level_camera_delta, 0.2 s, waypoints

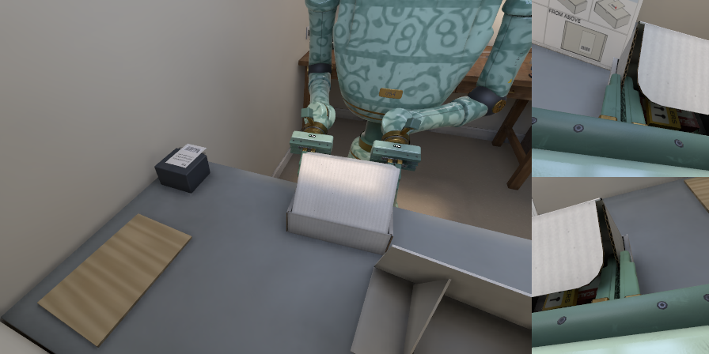R 80 443 548, -31 29 -90, -94 1 33, 3. L 284 441 484, -31 28 -91, -95 -1 32, 3. Base. Camera 559, -2 64 77, 100 4 0

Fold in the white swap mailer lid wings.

R504512504501500499498 L503517502502499500497 B500500500
